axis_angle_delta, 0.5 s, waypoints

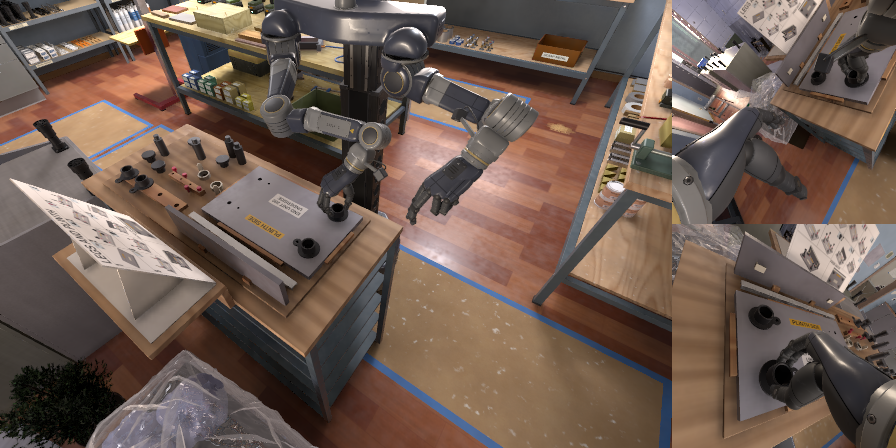R 433 176 933, 0 -1 -100, 74 -67 1, 32, tips 15 21 124, 24 67 125, 6 69 125, -10 43 56, -22 41 51. L 449 440 1068, 0 0 -100, -79 62 0, 96, tips 15 12 123, 23 -106 124, 6 -106 125, -10 -40 66, -22 -39 60. Base. Camera 1001 509 1605, -57 -34 -75, -48 88 -4

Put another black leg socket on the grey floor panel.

right position: 0.0 0.1 -2.2; rotation: 0.36 -0.12 0.92 1.3; gripper: 1.6; thumb: 0.2 3.3 -1.1; index: -0.2 -1.7 -0.6; middle: -0.1 -1.5 -0.6; ring: 0.0 0.0 0.0; little: 0.0 0.0 0.0
left position: 0.0 0.0 0.0; thumb: 0.0 0.0 0.0; index: 0.0 0.0 0.0; ring: 0.0 0.0 0.0; little: 0.1 0.1 0.0
base: 0.0 0.0 0.0
